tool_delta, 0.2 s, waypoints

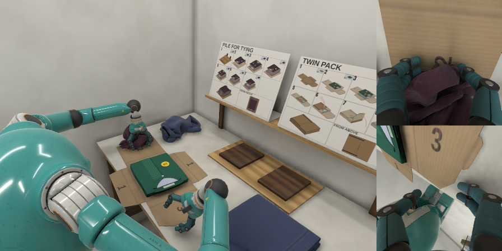R -60 708 638, -61 75 25, 55 63 -55, 69, tips 0 -44 144, 12 43 145, -12 42 146. L -273 737 1165, 6 100 -5, -86 3 -51, 71, tips 0 45 146, 12 -44 147, -12 -44 147. Base. Camera 757, 0 47 89, 100 1 0

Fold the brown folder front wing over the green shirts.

R505504508501500500499t500500500i500500500m500500500 L500500504500500500501t500500499i500500500m500499500
